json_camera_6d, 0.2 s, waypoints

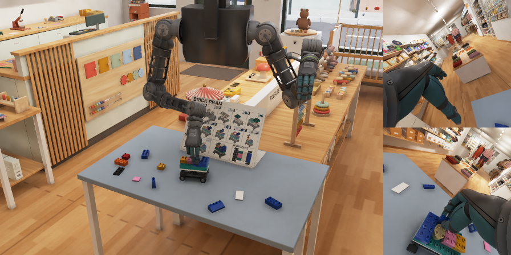R 23 140 1687, 6 92 39, -23 40 -89, 10, tips 14 32 124, 23 57 126, 6 57 125, -10 43 55. L 410 -115 1389, -9 99 10, 29 -7 95, 96, tips 15 12 123, 21 -106 124, 4 -106 125, -13 -107 122. Base. Camera 959, -2 -91 -42
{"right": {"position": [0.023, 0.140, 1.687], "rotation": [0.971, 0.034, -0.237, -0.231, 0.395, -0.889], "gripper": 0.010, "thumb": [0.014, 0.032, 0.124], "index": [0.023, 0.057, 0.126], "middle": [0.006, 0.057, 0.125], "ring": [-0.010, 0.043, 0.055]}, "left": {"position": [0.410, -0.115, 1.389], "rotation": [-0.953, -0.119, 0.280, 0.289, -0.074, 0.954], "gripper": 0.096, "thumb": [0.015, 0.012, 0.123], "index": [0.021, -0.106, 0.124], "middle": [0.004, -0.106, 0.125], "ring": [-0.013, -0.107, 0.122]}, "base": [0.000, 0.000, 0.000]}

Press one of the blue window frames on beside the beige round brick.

{"right": {"position": [0.023, 0.141, 1.689], "rotation": [0.971, 0.037, -0.236, -0.231, 0.400, -0.887], "gripper": 0.000, "thumb": [0.016, 0.060, 0.113], "index": [0.021, 0.042, 0.119], "middle": [0.006, 0.044, 0.118], "ring": [-0.010, 0.043, 0.056]}, "left": {"position": [0.410, -0.115, 1.390], "rotation": [-0.953, -0.119, 0.280, 0.289, -0.074, 0.954], "gripper": 0.096, "thumb": [0.015, 0.012, 0.123], "index": [0.021, -0.106, 0.124], "middle": [0.004, -0.106, 0.125], "ring": [-0.013, -0.107, 0.122]}, "base": [0.000, 0.000, 0.000]}
